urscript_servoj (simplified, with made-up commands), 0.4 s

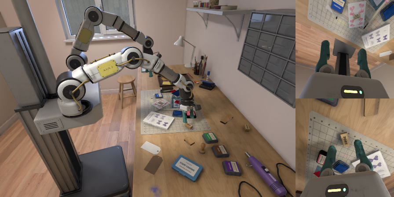R joints -8 67 -12 64 2 46 68, 599 -202 66, 7 -16 -98, -92 -40 0, 46. L joints -8 25 0 101 0 54 7, 479 126 232, 0 0 -100, 0 -100 0, 72. Torso joints 547. Camera 203 -833 627, 22 83 -51, 96 -29 -5
right: servoj([-0.1361, 1.1623, -0.2123, 1.1126, 0.0391, 0.8109, 1.1871])
right: rq_move(92)
left: servoj([-0.1313, 0.4392, -0.0059, 1.7572, 0.0024, 0.9448, 0.1244])
left: rq_move(0)
set_torso([0.547])

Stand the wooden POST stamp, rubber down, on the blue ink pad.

right: servoj([-0.1343, 1.2225, -0.2116, 1.0784, 0.0445, 0.7884, 1.2016])
